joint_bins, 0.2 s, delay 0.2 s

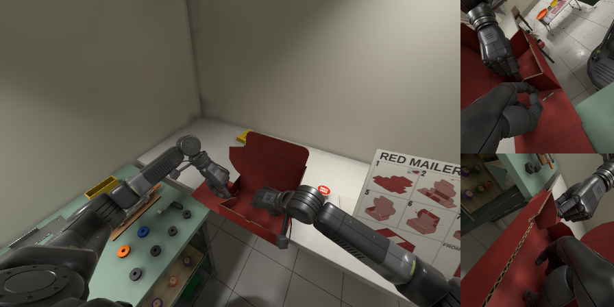R joints 56 21 -72 102 44 -59 -13, 451 56 838, 35 -5 -93, 15 99 0, 29, tips 15 16 124, 15 78 125, 6 43 74, -10 40 66, -22 39 59. L joints 39 44 -31 91 86 -87 -71, 452 237 846, 10 0 -100, 10 99 1, 0, tips 32 -78 94, 28 -108 122, 6 -40 64, -10 -37 59, -22 -37 54. Torso joints 290. Base. Head 22 38. Camera 90 33 1391, 71 30 -64, 38 -93 -2

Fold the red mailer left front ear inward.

128 128 128 128 128 128 128 39 128 128 129 128 128 128 128 128 128 128 128 128 128 128 128 140 117 116 117 130 108 128 0 128 128 128 128 128 128 128 128 128 128 128 128 128 128 128 128 128 128 128 128 128
